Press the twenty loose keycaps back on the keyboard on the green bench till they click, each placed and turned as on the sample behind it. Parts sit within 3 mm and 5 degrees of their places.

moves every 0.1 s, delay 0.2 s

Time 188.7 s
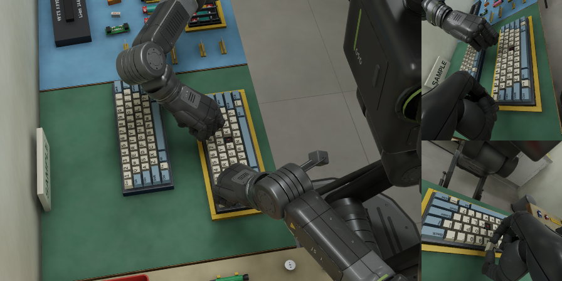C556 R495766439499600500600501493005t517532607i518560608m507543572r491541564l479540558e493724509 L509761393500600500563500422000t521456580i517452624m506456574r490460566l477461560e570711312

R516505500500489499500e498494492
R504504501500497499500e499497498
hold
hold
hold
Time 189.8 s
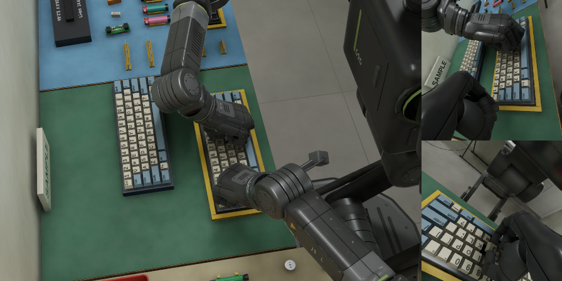C556 R504772438500600500599500515005t517532607i518560608m507543572r491541564l479540558e493724505 L509761393500600500563500422000t521456580i517452624m506456574r490460566l477461560e570711312

Ri500499500
R501500501t500499500i500501500
Rt500498500i500502500
R500498501t500497500i500503500
R501491501t500497500i499504500
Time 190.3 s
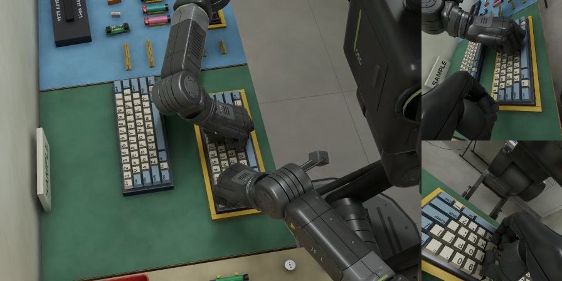C556 R504773438500600500599500515005t517532607i518560608m507543572r491541564l479540558e493725505 L509761393500600500563500422000t521456580i517452624m506456574r490460566l477461560e570711312

R501482501t500499500
R501471502500501500500t500501500i500501500m500500501r500500501l500500501 L501499501
R500464504500504500500t500498500i500503500e497481505
R498459512500514500500t499492501i499508500m500500502r500500502e498478521
R496459521500526500500t498488501i498514500l500499501e501480539
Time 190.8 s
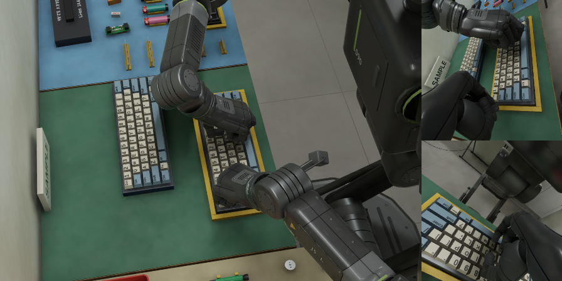C556 R504765438500600500599500514010t517529607i518564608m507543573r491541564l479540558e492720506 L509761393500600500563500422000t521456580i517452624m506456574r490460566l477461560e570711312

R494467531499538500500t497487506i497517507e508487558
R493476537499546500500t498485513i498518516e516491570
R492487541500550500500t499482516i499514516e525495576
R492495540500551499500t501480511i500516509e533496574 L501499503
R492499539500551499500t501481504i501512503 L499499511
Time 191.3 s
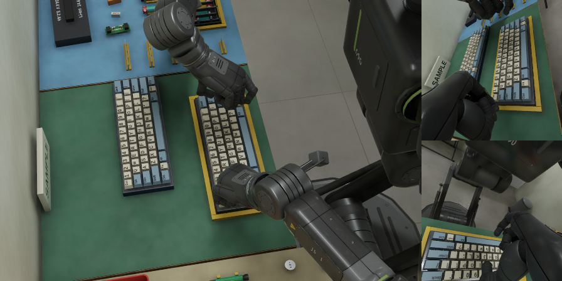C556 R501749451499600500590501457039t515511617i514587620m507543574r491540566l479539559e498713535 L509761393500600500563500422000t521456580i517452624m506456574r490460566l477461560e570711312

R492499539500551500500t501487499i501511499 L497499524e474498507
R492499540500550500500t500492499i501507499 L493500548e448502518
R492499540500549500500i500504499 L489499568
R492500539500549500500 L487499579
R492500536500546500500 L487499579
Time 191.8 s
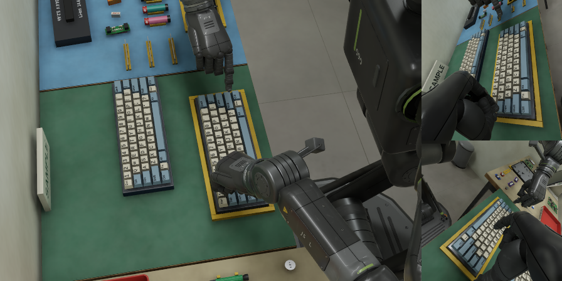C556 R497749471500600500524500403071t515489623i515605624m507543574r491540566l479539559e522710566 L507761407500600500563500422000t521456580i517452624m506456574r490460566l477461560e551712319

R495499525499533500500 L491499560
R498498514500520500500 L495499539e467501534
R500499504500509500500 L499499516
R501499500 L500499504
hold
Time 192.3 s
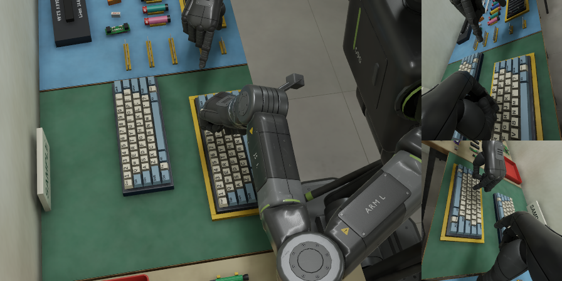C556 R494749485500600500465500406072t515488623i515606624m507543574r491540566l479539559e538708576 L502761437500600500563499422000t521456580i517452624m506456574r490460566l477461560e527715340

R501499499501500500500
hold
hold
hold
hold
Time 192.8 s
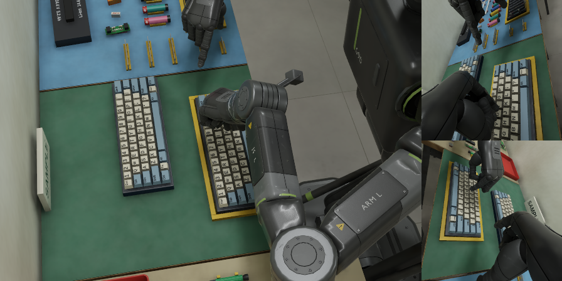C556 R494749485500600500464500407072t515488623i515606624m507543574r491540566l479539559e538708576 L502761438500600500563500422000t521456580i517452624m506456574r490460566l477461560e527715340

hold
R501499498 L501499497
hold
R501499498
hold
L501500499
hold
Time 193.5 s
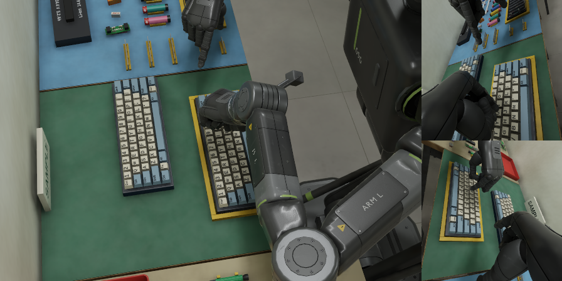C556 R494749485500600500464500407072t515488623i515606624m507543574r491540566l479539559e537708576 L502761437500600500563500422000t521456580i517452624m506456574r490460566l477461560e528715339

L501503499
L501510499
L500516499
L500516499
L501514499
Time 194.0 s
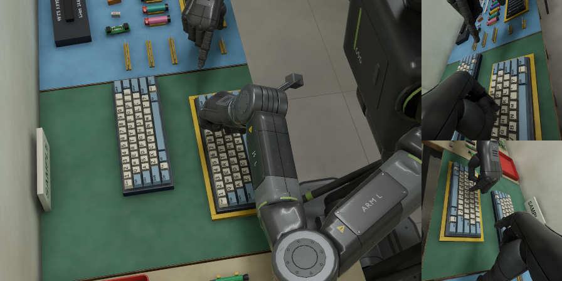C556 R494749485500600500464500407072t515488623i515606624m507543574r491540566l479539559e537708576 L502765437500600500563500422000t521456580i517452624m506456574r490460566l477461560e528717339

L501513499
L501513499
L501516499i499496502
L502518498i499496502
Li499495502
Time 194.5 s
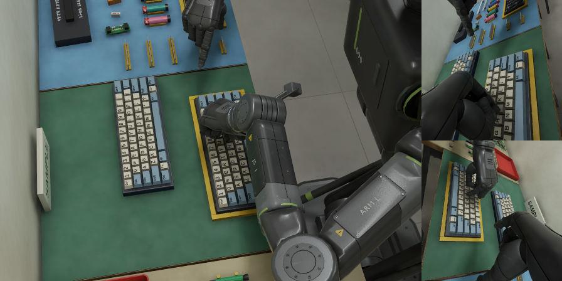C556 R495749485500600500464500407072t515488623i515606624m507543574r491540566l479539559e537708576 L502769438499600501563502422000t521456580i518456623m506456574r490460566l477461560e528721339

L504514496i499493503
L505505496i499494502
L504497496
L502488498i499495502
L501480495i499495502
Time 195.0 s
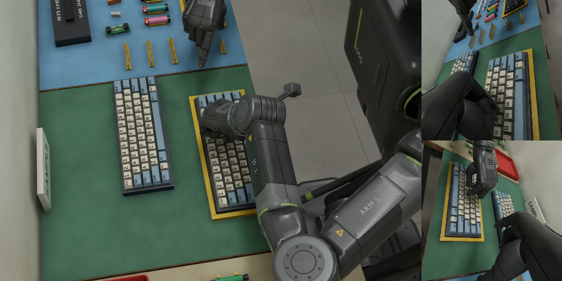C556 R494749485500600500464500407072t515488623i515606624m507543574r491540566l479539559e537708576 L502769437500600500563500422000t521456580i518455624m506456574r490460566l477461560e528721339

L503475487i500497501e506481491
L506472471i500499500e520478476
L509466449i500501500e542475459
L512465431e564477449
L514472423i500501500
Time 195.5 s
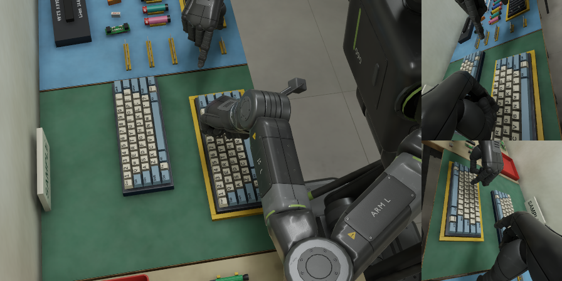C556 R494749485500600500464500407072t515488623i515606624m507543574r491540566l479539559e537708576 L504757426500600500563500422000t521456580i517452625m506456574r490460566l477461560e536712330

L514482422i500501500
L514491423
L512497430
L508500450
L504500471
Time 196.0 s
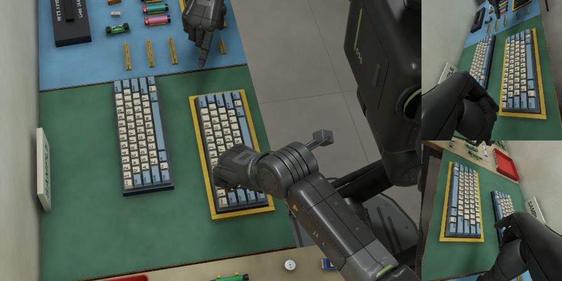C556 R495749484500600500464500407072t515488623i515606624m507543574r491540566l479539559e537708576 L510749388499600501563501422000t521456580i517453624m506456574r490460566l477461560e576707311

L501500488
hold
L500500500
hold
hold
hold
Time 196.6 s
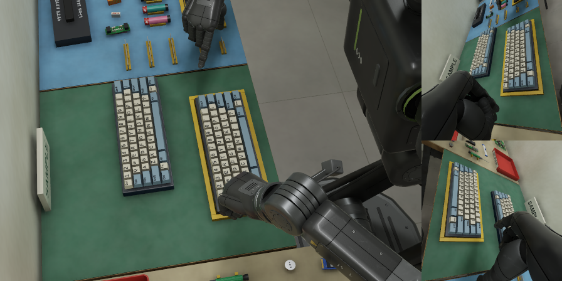C556 R495749484500600500464500407072t515488623i515606624m507543574r491540566l479539559e537708576 L511749381500600500563500422000t521456580i517453624m506456574r490460566l477461560e583707310

hold
L499500501
hold
L499500501
hold
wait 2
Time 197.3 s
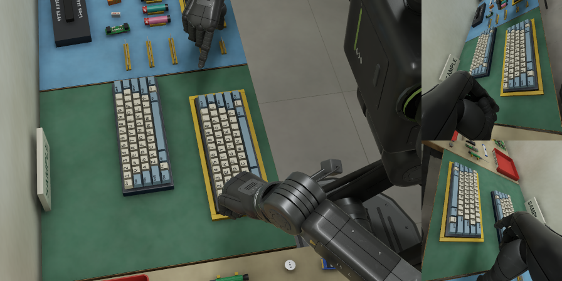C556 R495749484500600500464500407072t515488623i515606624m507543574r491540566l479539559e537708576 L511749381500600500563500422000t521456580i517453624m506456574r490460566l477461560e582707310

Lt500500505i499493502m500500503
Lt498505524i498482504m500498518r500501510l501501503
Lt496526541i501457503m499484538r499496532l501503520
Lt494550537i502451499m498452546r497465553l498482544
Lt496551520i503463498m498441533r495438545l492448544
Lt498533504i504476496r497443524l492436523
Lt500513499i503487497m500478501r501464504l497454501
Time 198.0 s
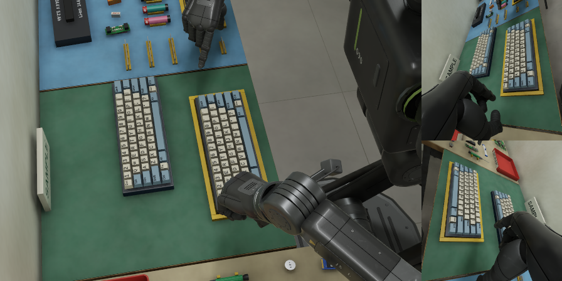C556 R495749484500600500464500407072t515488623i515606624m507543574r491540566l479539559e537708576 L511749381500600500563500422052t516488624i518412628m504429620r488446611l477458593e582707310

Lt500505499m500492499r502484498l501480494
Ll502493497
hold
Ll499497498
hold
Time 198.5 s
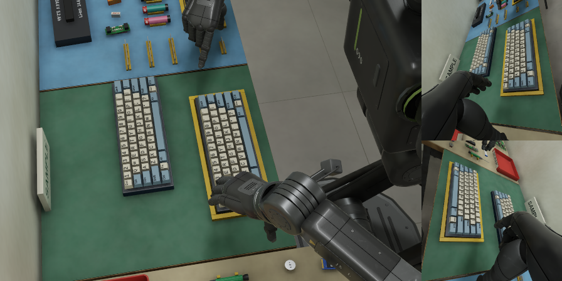C556 R495749484500600500464500407072t515488623i515606624m507543574r491540566l479539559e537708576 L511749381500600500563500422096t515512623i521394624m504394625r488393622l473398603e582707310

hold
hold
hold
hold
hold
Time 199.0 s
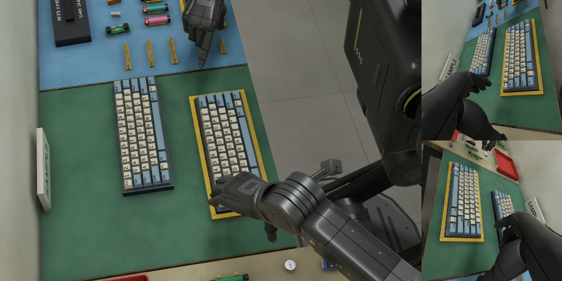C556 R495749484500600500464500407072t515488623i515606624m507543574r491540566l479539559e537708576 L511749381500600500563500422096t515512623i521394624m504393625r488393621l472399604e582707310

hold
hold
hold
hold
hold
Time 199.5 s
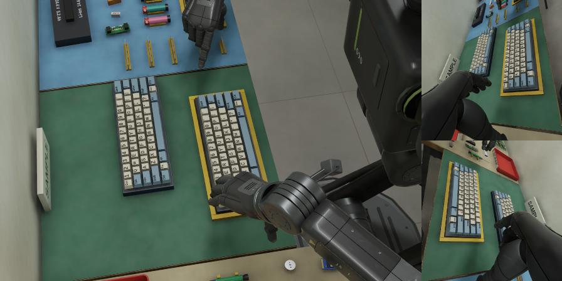C556 R495749484500600500464500407072t515488623i515606624m507543574r491540566l479539559e537708576 L511749381500600500563500422096t515512623i521394624m504393625r488393621l472399604e582707310

done
